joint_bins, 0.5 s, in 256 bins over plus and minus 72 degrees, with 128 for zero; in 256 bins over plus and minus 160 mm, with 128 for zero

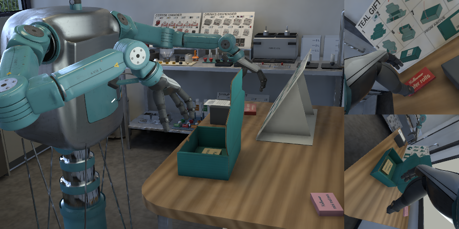R joints 64 60 -51 119 81 -65 -33, 479 -202 204, 33 -7 -94, 20 98 0, 92, tips 15 -7 125, 21 100 126, 4 100 125. L joints 43 71 -37 77 70 -50 9, 534 554 103, 0 0 -100, -99 -14 0, 70, tips 15 -4 124, 21 -89 125, 4 -89 125. Torso joints 300. Base. Camera 830 -1115 539, -35 88 -31, 93 36 -5

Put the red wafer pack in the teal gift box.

128 128 128 128 128 128 128 244 128 128 128 128 128 128 128 128 128 123 123 126 123 124 137 129 187 128 128 128 128 128 128 128 128 128 128 128 128 128
